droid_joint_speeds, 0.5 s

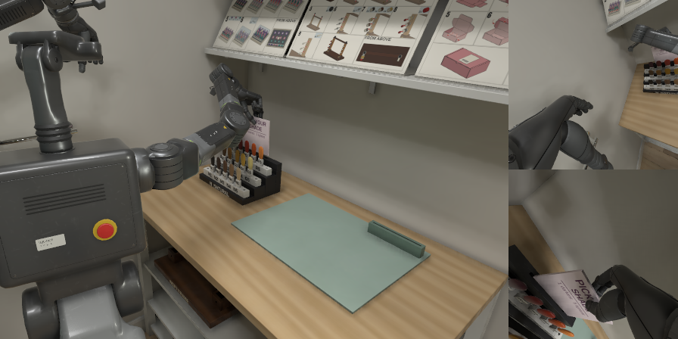R joints 98 61 -58 51 17 -112 29, 419 -710 262, -50 -11 -86, 24 -97 -1, 0, tips 15 39 124, 23 54 125, 5 53 126, -10 43 56, -22 42 51. L joints 148 2 -78 71 106 -88 49, 373 -129 508, 7 -4 -100, -86 50 -8, 96, tips 15 12 123, 21 -106 124, 4 -106 125, -13 -107 122, -28 -104 102. Torso joints 222. Base. Camera -790 -4 650, 79 -46 -39, -49 -87 3

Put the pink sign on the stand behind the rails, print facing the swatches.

[0.02, -0.05, 0.00, -0.07, -0.02, 0.02, 0.00, 1.00, 0.000, 0.000, 0.000, 0.000, 0.000, 0.000, 0.000, 0.000, 0.000, 0.000, 0.000, 0.000, 0.000, 0.000, 0.000, 0.00, 0.00, 0.00, 0.00, 0.00, 0.00, 0.00, 0.00, 0.000, 0.000, 0.000, 0.000, 0.000, 0.000, 0.000, 0.000, 0.000, 0.000, 0.000, 0.000, 0.000, 0.000, 0.000, 0.000, 0.000, 0.000, 0.000]
